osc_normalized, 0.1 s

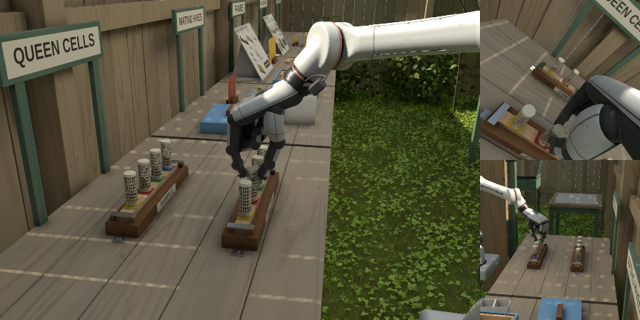R 542 -142 114, 4 0 -100, 100 3 4, 9, tips 22 45 177, 22 87 178, 9 64 91, -14 60 82, -31 59 74. Camera 365 719 471, 21 -91 -36, -97 -23 0

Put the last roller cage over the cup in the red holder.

[0.002, 0.006, 0.009, 0.000, 0.000, 0.000, 0.89, -0.006, -0.025, 0.006, 0.000, 0.013, 0.006, 0.000, 0.000, 0.000, 0.000, 0.000, 0.000, 0.000, 0.000, 0.000]
